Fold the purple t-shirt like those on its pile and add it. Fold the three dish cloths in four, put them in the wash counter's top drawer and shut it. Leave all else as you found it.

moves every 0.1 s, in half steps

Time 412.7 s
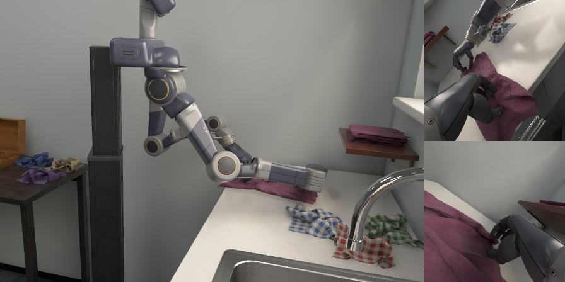C515 R599625585519579559524438575027t515526624i521568625m504568625r487567622l473569610e512590521 L532627597505600497417506556036t515478624i521426625m504427625r488432622l473430609e444609643

Ri500499500m500499500
R498496501t499500500
R497494499
Re500496491
R497496499
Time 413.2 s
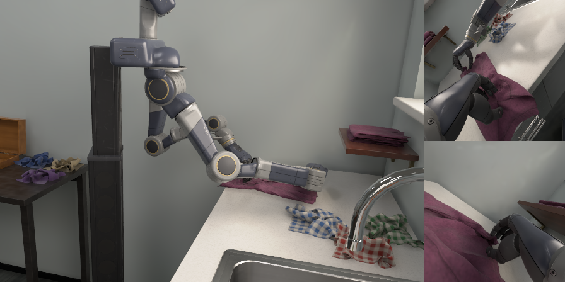C515 R599624585519579559524439575026t515526624i521567625m504567625r487568621l473569610e512590520 L532627597505600497417506556036t515478624i521426625m504427625r488432622l473430609e444609643

R497494499
R497494499
hold
hold
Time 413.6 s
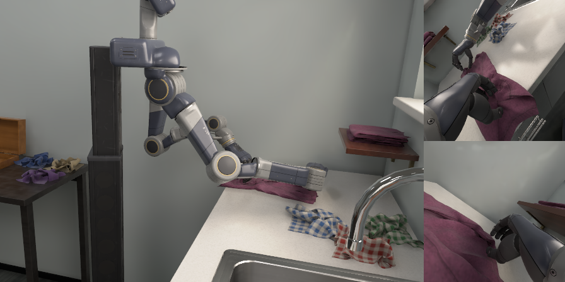C515 R599624585519579559524438575026t515526624i521567625m504567625r487568621l473569610e512590519 L532627597505600497417506556036t515478624i521426625m504427625r488432622l473430609e444609643

hold
R496498497
R496498493
R493498486498502501500
R492496479
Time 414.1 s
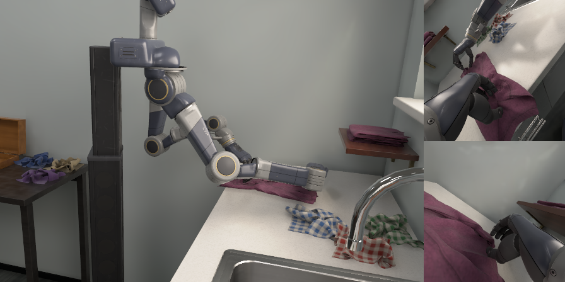C515 R598624583519579558525439575026t515526624i521567625m504567625r487568621l473569610e511590518 L532627597505600497417506556036t515478624i521426625m504427625r488432622l472430609e444609643

R489494472497500499500
R489494468496500500500
R490492470493504504500
R489488474491508504500
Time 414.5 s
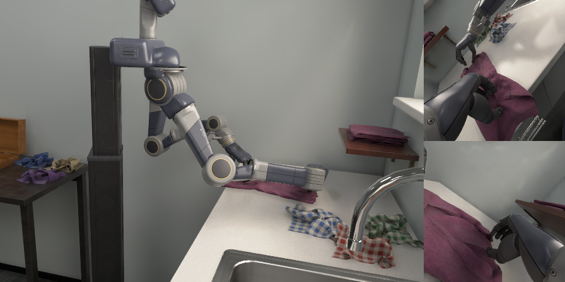C515 R596623576519581555526442577026t515526624i521567625m504567625r487568621l473569610e508591515 L532627597505600497417506556036t515478624i521426625m504427625r488432622l472430609e444609643

R488482479486512507500
R487474482482518509500
R488468486482520509500
R488466490482522509500
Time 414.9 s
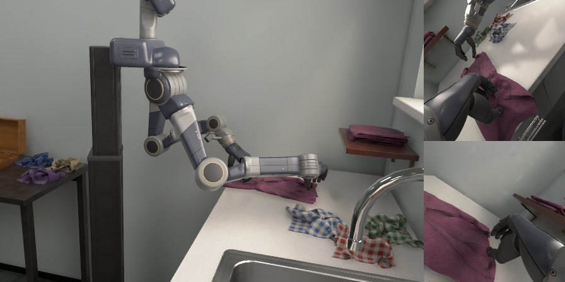C515 R594618571520588543539453579026t515526624i521567625m504567625r487568621l473569610e502593510 L532627597505600497417506556036t515478624i521426625m504427625r488432622l473430609e444609643

R490466494480522510500e497490475
R493468499480522510500
R496472502487524509500
R497476504492526511500
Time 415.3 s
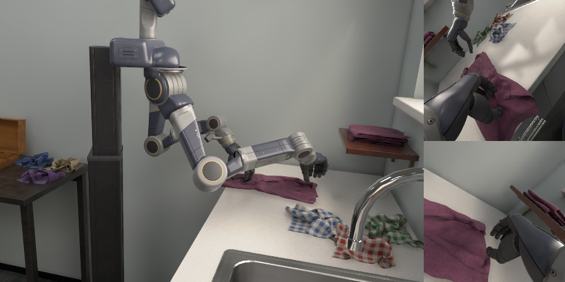C515 R593612570520594527555467576026t515526624i521567625m504567625r487568621l473569610e502591506 L532627597505600497417506556036t515478624i521426625m504427625r488432622l472430609e444609643

R497478504494528510500
R498480505494528510500
R499480507494528510500
R500480509493528508500
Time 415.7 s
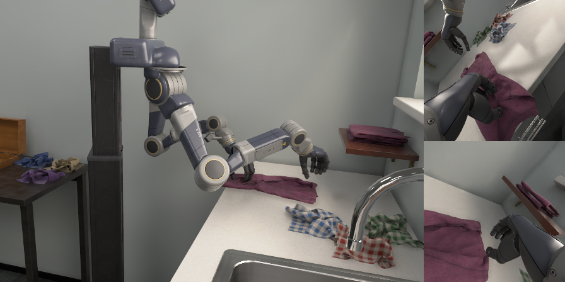C515 R593607570517597518573475564026t515526624i521567625m504567625r487568621l473569610e504590506 L532627597505600497417506556036t515478624i521426625m504427625r488432622l472430609e444609643

R502482513495528507500
R503482512495528509500
R504482513494528510500
R503484516493528508500e534480515
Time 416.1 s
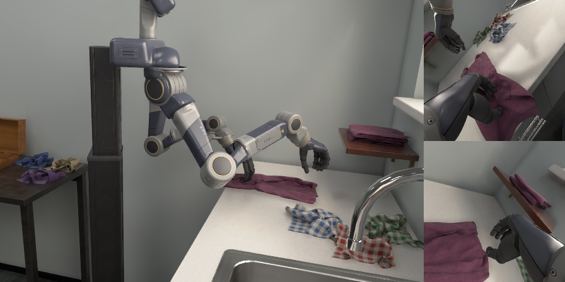C515 R594604572514598510586483548026t515526624i521567625m504567625r487568621l473569610e509588509 L532627597505600497417506556036t515478624i521426625m504427625r488432622l472430609e444609643

R504486518495528507500
R505488520495524507500
R506490517496520506500
R504494513495516504500
